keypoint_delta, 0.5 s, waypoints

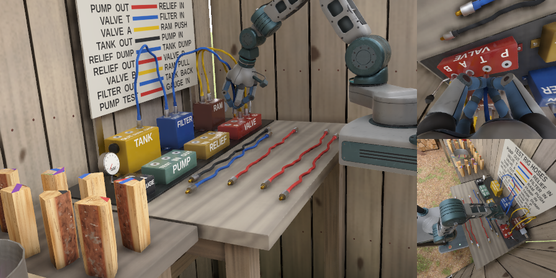R 78 326 1698, -25 91 32, -97 -26 -1, 5, tips 0 -9 155, 9 0 156, 0 15 157, -18 0 156. Base. Camera 445, -2 26 97, 100 7 0

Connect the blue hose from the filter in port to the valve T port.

R498508507499503487507506487t500512493i482500488m500478486r520500488 B500500501
